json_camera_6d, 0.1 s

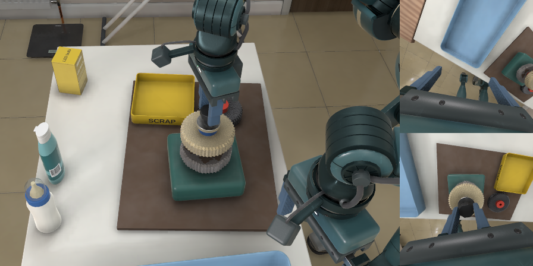R 17 -40 824, -5 64 77, -35 -73 58, 32. L 144 146 606, -5 64 76, -42 -71 57, 110. Base. Camera 804, 5 -64 -76
{"right": {"position": [0.017, -0.040, 0.824], "rotation": [-0.935, 0.242, -0.259, -0.351, -0.731, 0.585], "gripper": 0.032}, "left": {"position": [0.144, 0.146, 0.606], "rotation": [-0.906, 0.296, -0.303, -0.421, -0.707, 0.568], "gripper": 0.110}, "base": [0.000, 0.000, 0.000]}

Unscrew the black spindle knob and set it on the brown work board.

{"right": {"position": [0.017, -0.040, 0.825], "rotation": [-0.654, 0.565, -0.503, -0.755, -0.529, 0.388], "gripper": 0.029}, "left": {"position": [0.144, 0.146, 0.606], "rotation": [-0.906, 0.296, -0.303, -0.421, -0.707, 0.568], "gripper": 0.110}, "base": [0.000, 0.000, 0.000]}
